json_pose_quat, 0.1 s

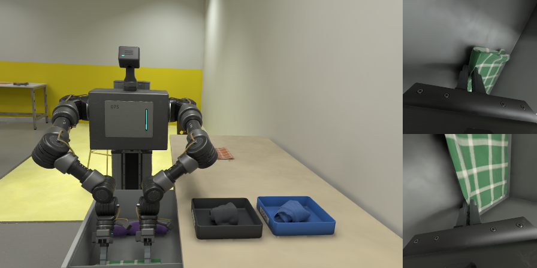R 552 -64 653, 54 -1 -84, 84 -2 54, 4. L 556 92 653, 54 -1 -84, 84 -2 54, 9. Base. Camera 1629 101 1385, -96 15 -22, 14 99 5
{"right": {"position": [0.552, -0.064, 0.653], "rotation": [0.200, 0.686, 0.671, 0.199], "gripper": 0.004}, "left": {"position": [0.556, 0.092, 0.653], "rotation": [0.202, 0.686, 0.671, 0.197], "gripper": 0.009}, "base": [0.000, 0.000, 0.000]}

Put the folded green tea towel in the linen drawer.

{"right": {"rotation": [0.201, 0.685, 0.671, 0.200], "gripper": 0.018}, "left": {"position": [0.555, 0.092, 0.653], "rotation": [0.202, 0.686, 0.671, 0.198], "gripper": 0.017}}
